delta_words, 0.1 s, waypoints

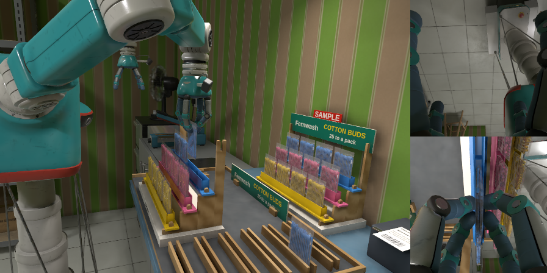R -26 125 686, 0 100 -1, -91 0 42, 11, tips 0 -11 123, 13 0 123, 0 13 122, -11 0 123. L -318 51 1185, 0 100 -1, 90 0 -44, 126, tips 0 73 123, 73 0 123, 0 -73 123, -73 0 123. Base. Camera 372, 1 21 98, 100 -3 0

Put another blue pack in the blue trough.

R down 5 away 2 tipaway 0 close 11t500505498i493500497m500495498r505500498 L near 1 tipaway 0 B499500500
